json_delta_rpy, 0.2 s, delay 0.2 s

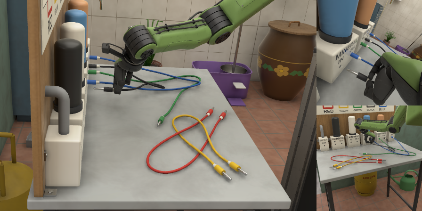R 404 -572 822, 10 -15 -98, -79 -61 1, 0, tips 17 37 106, 19 53 108, 7 45 62, -10 43 55. Base. Camera 1356 91 1317, -80 -43 -41, -51 85 9

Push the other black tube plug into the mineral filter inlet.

{"arm": {"position": {"x": 5.5, "y": -6.7, "z": -1.6}, "rotation": {"roll": 1.0, "pitch": -0.6, "yaw": -0.4}}}
